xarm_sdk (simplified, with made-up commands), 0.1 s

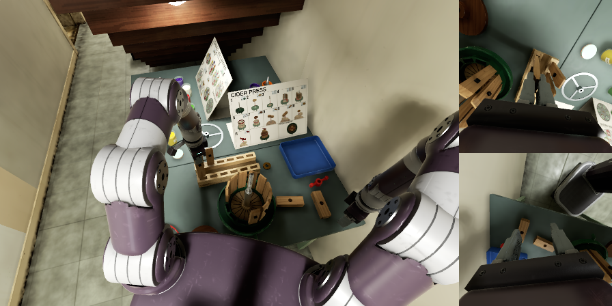R 336 -337 218, 0 0 -100, -78 63 0, 60. L 465 234 215, 0 -1 -100, 80 60 0, 11. Base. Camera 11 19 970, 56 10 -82, 19 -98 0
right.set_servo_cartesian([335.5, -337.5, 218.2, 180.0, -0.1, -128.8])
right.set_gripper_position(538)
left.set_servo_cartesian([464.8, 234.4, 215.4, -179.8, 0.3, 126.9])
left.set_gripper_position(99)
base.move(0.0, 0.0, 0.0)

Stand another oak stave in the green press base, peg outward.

right.set_servo_cartesian([336.1, -338.3, 217.7, 179.9, -0.1, -128.8])
left.set_servo_cartesian([465.6, 233.5, 215.6, -179.9, 0.2, 126.9])
left.set_gripper_position(0)
base.move(-14.0, 11.5, 2.5)
